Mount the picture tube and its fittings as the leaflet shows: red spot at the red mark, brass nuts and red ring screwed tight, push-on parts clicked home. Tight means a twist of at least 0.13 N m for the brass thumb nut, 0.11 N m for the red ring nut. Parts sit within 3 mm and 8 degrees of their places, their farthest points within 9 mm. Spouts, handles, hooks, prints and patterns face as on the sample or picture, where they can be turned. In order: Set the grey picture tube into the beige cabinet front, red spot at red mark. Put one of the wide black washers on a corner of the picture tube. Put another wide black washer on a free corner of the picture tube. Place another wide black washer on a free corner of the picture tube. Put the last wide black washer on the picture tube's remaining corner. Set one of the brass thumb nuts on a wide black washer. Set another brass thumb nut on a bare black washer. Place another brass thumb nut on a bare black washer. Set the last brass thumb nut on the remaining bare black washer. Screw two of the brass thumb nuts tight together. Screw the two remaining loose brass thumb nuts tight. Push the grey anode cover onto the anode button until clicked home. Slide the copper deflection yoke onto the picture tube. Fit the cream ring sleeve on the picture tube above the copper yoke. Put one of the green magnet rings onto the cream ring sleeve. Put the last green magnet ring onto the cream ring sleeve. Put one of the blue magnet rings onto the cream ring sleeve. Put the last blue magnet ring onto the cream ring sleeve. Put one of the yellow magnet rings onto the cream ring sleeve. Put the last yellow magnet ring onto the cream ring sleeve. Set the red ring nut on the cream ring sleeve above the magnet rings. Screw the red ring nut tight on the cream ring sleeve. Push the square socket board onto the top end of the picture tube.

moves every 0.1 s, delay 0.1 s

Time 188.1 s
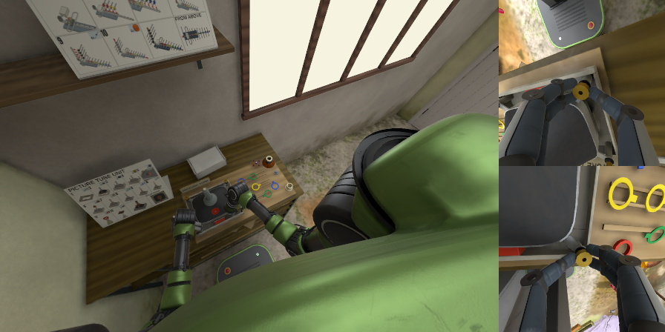C558 R487736322520597512583476551014t500484645i512514646m488516646e550658265 L432736295524597498403524505015t500518646i512485647m488487646e448657212

R500499502501567501500 L503499501502567500500
R501499501501560501500 L503499501502560500500
R501499501501551502500 L502500501502551500500
R501499500501534501500 L502500501502535500500
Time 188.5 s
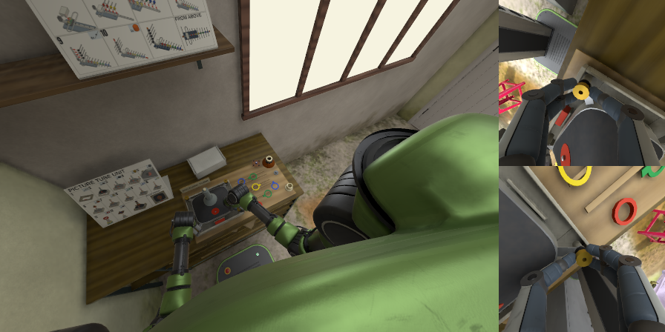C558 R487736323523597494594477475014t500484645i512515646m488516646e552657263 L432736296515597482437524574015t500518646i512484647m488487646e449657209

hold
R500499499500507500500
L501499500501502500500
hold
